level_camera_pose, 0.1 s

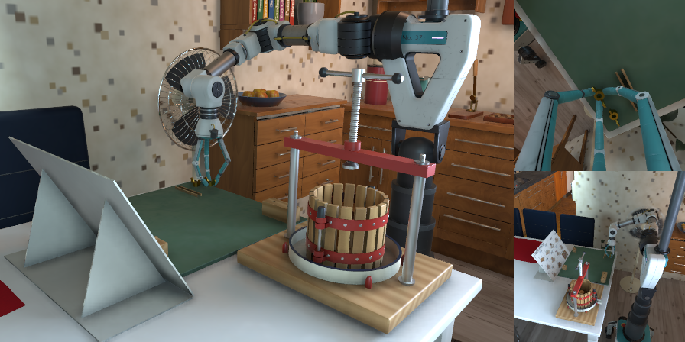R -137 434 1368, 1 100 0, -97 1 23, 16, tips 0 -15 199, 13 7 199, -12 7 199. Base. Camera 1234, 1 28 96, 100 -2 0
R466608592501600500403501523016t500500500i500500500m500500500 B500500500

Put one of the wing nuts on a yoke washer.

R466608592501600500403501523001t500508497i490493496m510495496
